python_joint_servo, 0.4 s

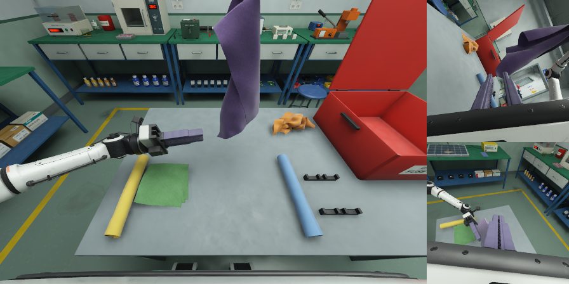R joints 126 43 -87 85 -50 65 -15, 517 -59 1302, 35 74 -57, 91 -42 0, 2. L joints 56 55 -80 96 0 40 -43, 479 46 965, 17 -99 2, -29 -3 96, 25. Torso joints 332. Base. Head 0 48. Camera 149 0 1299, 67 0 -74, 0 -100 0
right.servo_j([2.202, 0.743, -1.526, 1.475, -0.865, 1.132, -0.262])
right.gripper.move(0.002)
left.servo_j([0.971, 0.953, -1.398, 1.683, -0.004, 0.705, -0.756])
left.gripper.move(0.025)
torso.move(0.332)
base.move(0.000, 0.000, 0.000)
head.move(-0.002, 0.839)

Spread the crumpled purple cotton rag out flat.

right.servo_j([2.213, 0.728, -1.518, 1.445, -0.859, 1.153, -0.265])
right.gripper.move(0.000)
left.servo_j([0.989, 0.902, -1.455, 1.645, 0.095, 0.739, -0.658])
